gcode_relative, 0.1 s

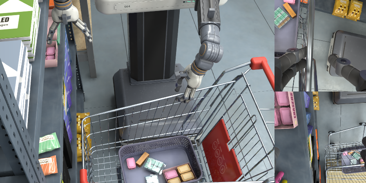R 389 -402 1028, 0 0 -100, 0 100 0, 126, tips 0 -75 146, 12 74 147, -12 74 147. L 536 -3 833, -11 -36 -93, -98 -12 16, 29, tips 0 21 145, 12 -21 147, -12 -29 148. Camera 1496 -273 1913, -67 7 -73, 12 99 -1

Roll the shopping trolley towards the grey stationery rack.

T2 G91 G1 X-1.6 Y0.2 Z-0.8 A0.0 B0.0 C0.0 S16.0
T2 M100 (middle) 0.0 1.5 -0.5
